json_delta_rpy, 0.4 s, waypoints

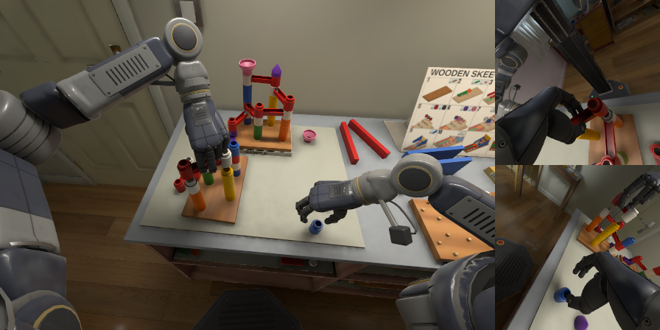R 313 -193 908, 1 0 -100, 25 97 1, 41, tips 15 19 124, 24 75 125, 7 75 125, -10 40 66, -22 40 59. L 407 77 1038, 0 1 -100, 95 31 0, 15, tips 15 -32 123, 24 -62 125, 6 -62 124, -10 -43 56, -22 -42 51. Base. Camera 109 -5 1397, 62 -3 -78, -5 -100 0

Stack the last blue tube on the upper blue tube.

{"right": {"position": {"x": 0.7, "y": -15.8, "z": -13.4}, "rotation": {"roll": -0.3, "pitch": 0.1, "yaw": 0.0}, "thumb": {"thumb_x": 0.1, "thumb_y": -0.1, "thumb_z": 0.0}, "index": {"index_x": 0.0, "index_y": -0.2, "index_z": 0.0}, "middle": {"middle_x": 0.0, "middle_y": 0.1, "middle_z": 0.0}, "ring": {"ring_x": -0.1, "ring_y": 0.2, "ring_z": -0.7}, "little": {"little_x": 0.3, "little_y": 0.0, "little_z": -0.7}}, "left": {"position": {"x": -0.1, "y": -0.1, "z": -0.5}, "rotation": {"roll": 0.0, "pitch": 0.0, "yaw": 0.1}, "grip": 0.01, "thumb": {"thumb_x": 2.1, "thumb_y": -22.6, "thumb_z": -8.3}, "index": {"index_x": -1.5, "index_y": 10.5, "index_z": -3.7}, "middle": {"middle_x": -0.9, "middle_y": 11.7, "middle_z": -4.8}, "ring": {"ring_x": 0.4, "ring_y": 1.2, "ring_z": 1.0}, "little": {"little_x": 0.4, "little_y": 0.0, "little_z": 0.0}}, "base": {"forward": -0.3, "left": -0.2, "turn_left": 0.0}}
